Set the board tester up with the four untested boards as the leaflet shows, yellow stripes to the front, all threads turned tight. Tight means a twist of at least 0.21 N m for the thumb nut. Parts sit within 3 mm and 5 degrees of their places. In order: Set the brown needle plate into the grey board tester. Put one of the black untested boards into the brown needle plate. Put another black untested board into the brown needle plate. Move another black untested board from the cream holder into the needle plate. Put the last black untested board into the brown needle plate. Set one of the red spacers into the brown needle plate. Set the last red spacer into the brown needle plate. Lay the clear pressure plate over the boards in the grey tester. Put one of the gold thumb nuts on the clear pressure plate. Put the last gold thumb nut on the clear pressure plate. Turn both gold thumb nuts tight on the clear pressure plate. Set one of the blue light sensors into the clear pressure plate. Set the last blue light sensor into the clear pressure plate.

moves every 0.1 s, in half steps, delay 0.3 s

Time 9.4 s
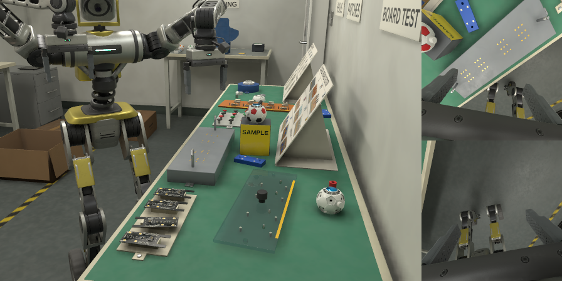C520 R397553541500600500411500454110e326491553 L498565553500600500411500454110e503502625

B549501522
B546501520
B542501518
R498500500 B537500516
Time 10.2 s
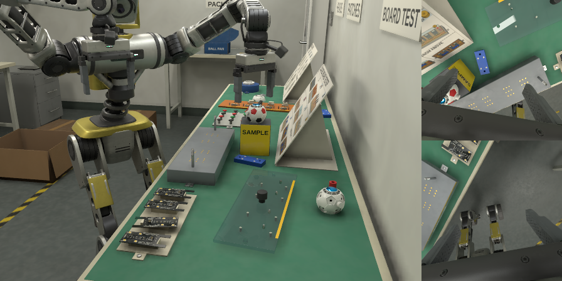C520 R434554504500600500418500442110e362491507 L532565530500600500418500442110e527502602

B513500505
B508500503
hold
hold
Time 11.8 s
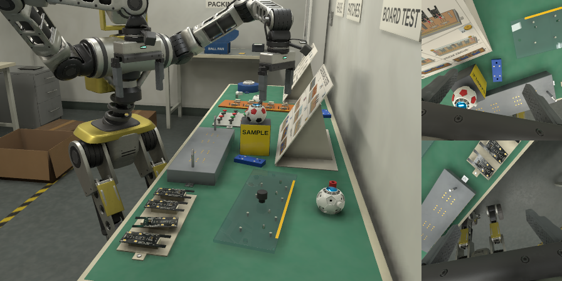C520 R456553500500600500429500430110e382491492 L548565542500600500429500430110e533502609

B493500569
B494499564
B494499556
B495500546
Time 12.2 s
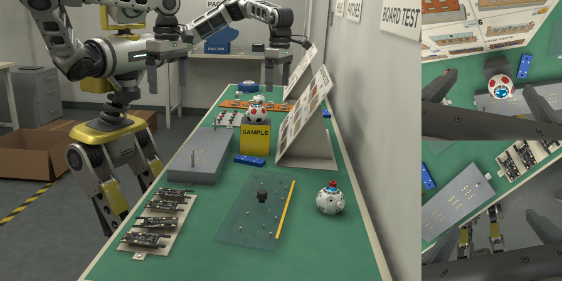C520 R473553512500600500446500416110e403491488 L554565573500600500446500416110e525502634

B497500533
B498500519
L500500496
R498500498
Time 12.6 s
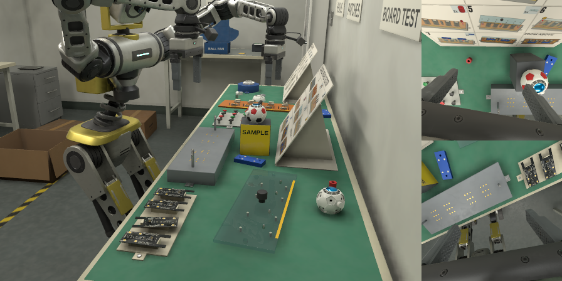C520 R484553523500600500460500408110e420491488 L554565596500600500460500408110e514502654

L500500498
hold
hold
R483500476e481524473 L501508530500488500500e501514530
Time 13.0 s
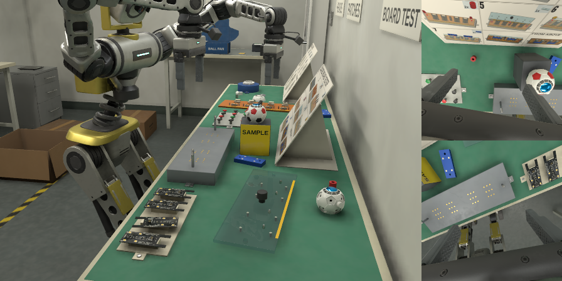C520 R485553525500600500462500408110e423491488 L554565598500600500462500408110e512502657

R465500447e459550451 L502516560500476500475e502532562
R452500423500502500500e439564444 L504522578500470500500e500542576
R444500407500508500500e427570448 L506524588500466500464e490536578
R449500393500522502500 L507528602500460500500e482540584
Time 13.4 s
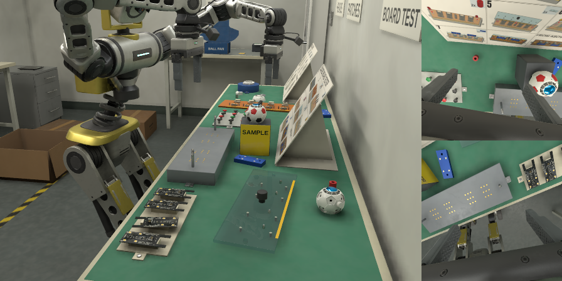C520 R482554521500600500462500408110e421493486 L554567603500600500468500405109e512503659

R459500385498536502500 L507530616500456500475e474544587
R475498381498552500500 L509534622500454500500e468546585
R487500378498564500500 L509532622500452500500e464550577
R501500374498572502500e494524492 L507532620502452500500
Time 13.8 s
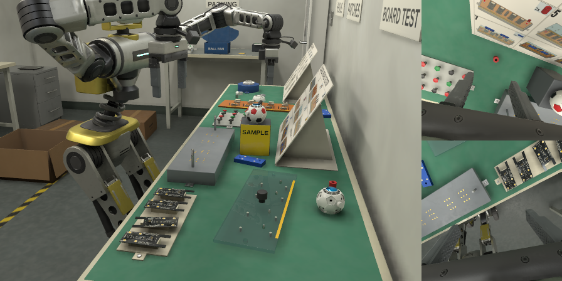C520 R471554499500600501451501413110e406508475 L555572624500600500495500400045e510512677

R513500376500578502500e514512494 L507534618502454500500
R527500383500578502500e534494499 L507530610500458500500
R537500391498574502500e552482503 L507528604500460500500e465544539
R538500411496562500500e554480507 L507530608500458500500
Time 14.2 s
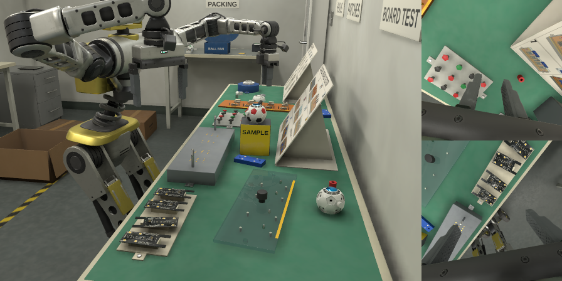C520 R470553472500600501416501446110e399515472 L557579651500600500531500405035e502523695

R532498435496548500500 L507532618502456502500
R517496464498528498500 L507532620502454500500
L507532618500454500500
R502500498 L507532620500454500500
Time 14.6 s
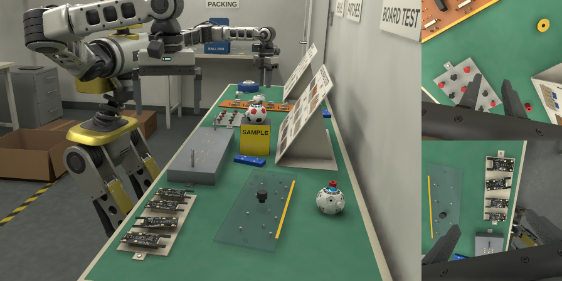C520 R477554451499600501400500494110e409513473 L558586675500600499560499420035e493532704

R502500500498500500500 L509532618502454500500
L507530604502460500500
L506524586500466500500
L506518568502474498500
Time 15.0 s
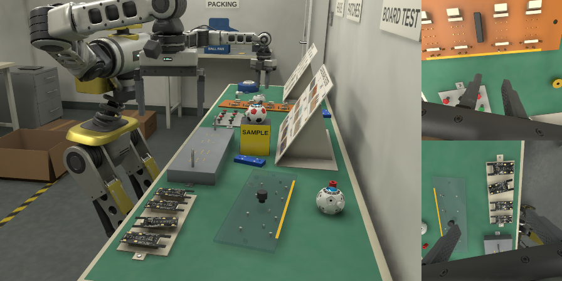C520 R478553448500600500400500502110e412512473 L559593702500600499584500446035e488537708

L505512552502480498500
L503506528
L502502508500496500500
L500500500
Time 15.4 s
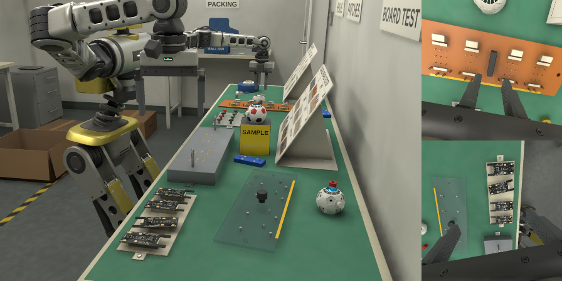C520 R478553448500600500400500502110e412512473 L560598722500600500595500470035e490537707

hold
L500504498
L500528494500502500500
L500556490
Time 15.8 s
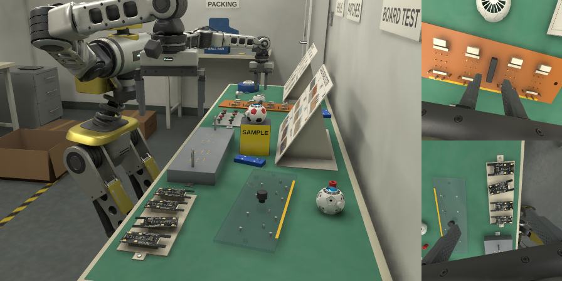C520 R478553448500600500400500502110e412512473 L560599723500600500596500472035e490537707

L498568492500502500500
L500566494
L500554496
L500538500
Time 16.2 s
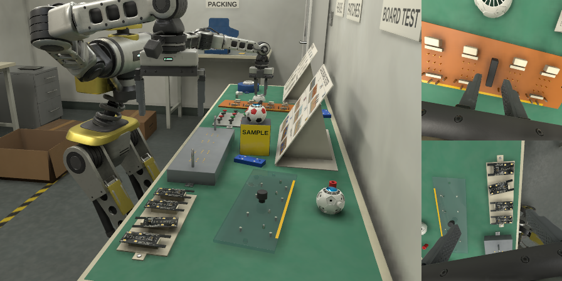C520 R478553448500600500400500502110e412512473 L560607721500600500596500471035e491538707

L500518500
hold
hold
L500500500500500500474
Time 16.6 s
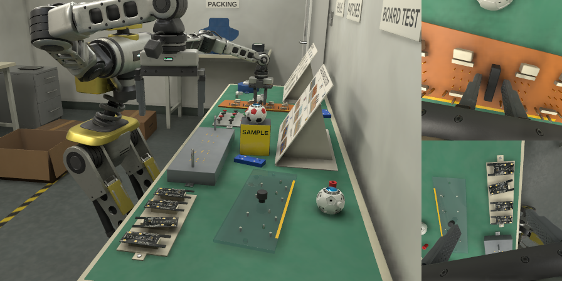C520 R478553448500600500400500502110e412512473 L560618721500600500596500471035e493540705

hold
hold
hold
hold
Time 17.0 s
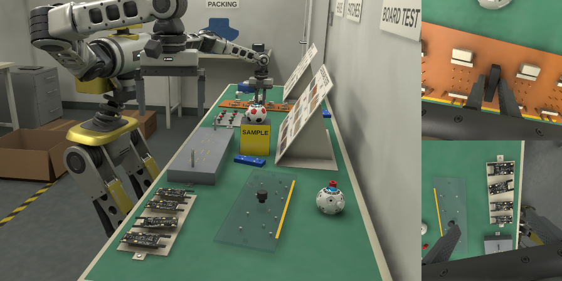C520 R478553448500600500400500502110e412512473 L560618721500600500596500471014e493541705

hold
L500478500502502500504
L498456498502504500500
L492438486500512500500
L483428474498522500500
L473434457498536498500
